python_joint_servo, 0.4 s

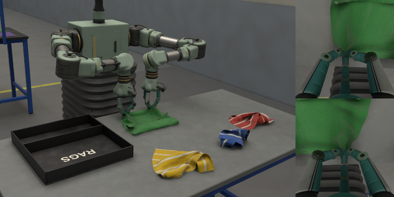R joints 86 24 -96 125 -130 104 11, 368 -60 32, 1 0 -100, -54 -84 -1, 0, tips 0 -15 144, 6 -1 145, -3 0 145. L joints 86 30 -96 127 -130 103 9, 370 96 31, 0 -1 -100, 55 -83 0, 1, tips 0 13 144, 8 1 145, -4 0 146. Torso joints 346. Base. Camera 1646 -884 655, -75 57 -34, 59 81 4
right.servo_j([1.505, 0.419, -1.674, 2.175, -2.272, 1.809, 0.193])
right.gripper.move(0.000)
right.move_thumb(0.000, -0.015, 0.144)
right.move_index(0.006, -0.001, 0.145)
right.move_middle(-0.003, 0.000, 0.145)
left.servo_j([1.509, 0.528, -1.684, 2.214, -2.262, 1.790, 0.154])
left.gripper.move(0.001)
left.move_thumb(0.000, 0.013, 0.144)
left.move_index(0.008, 0.001, 0.145)
left.move_middle(-0.004, 0.000, 0.146)
torso.move(0.346)
base.move(0.000, 0.000, 0.000)

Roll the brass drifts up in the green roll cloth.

right.servo_j([1.565, 0.432, -1.639, 2.107, -2.187, 1.822, 0.096])
right.gripper.move(0.024)
right.move_thumb(0.000, 0.005, 0.133)
right.move_index(-0.024, -0.014, 0.120)
right.move_middle(0.024, -0.014, 0.120)
left.servo_j([1.569, 0.523, -1.652, 2.157, -2.188, 1.810, 0.078])
left.gripper.move(0.025)
left.move_thumb(0.000, -0.006, 0.132)
left.move_index(-0.023, 0.014, 0.120)
left.move_middle(0.026, 0.015, 0.118)
